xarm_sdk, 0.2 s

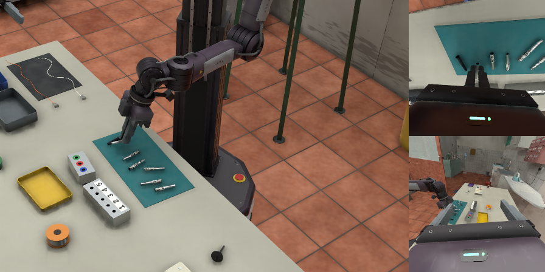R 490 -400 343, 52 84 -17, 85 -49 20, 110. L 482 -75 42, 22 -27 -94, 78 62 0, 7. Camera 1813 402 1214, -76 -15 -63, -24 97 6
right.set_servo_cartesian([490.2, -400.1, 342.8, 130.1, -75.0, 109.1])
right.set_gripper_position(850)
left.set_servo_cartesian([482.1, -74.8, 41.5, 179.8, 20.2, 128.4])
left.set_gripper_position(53)

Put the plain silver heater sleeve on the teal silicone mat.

right.set_servo_cartesian([490.1, -400.1, 342.9, 130.0, -74.9, 109.3])
left.set_servo_cartesian([482.2, -75.6, 38.8, 180.0, 18.7, 134.5])
left.set_gripper_position(36)
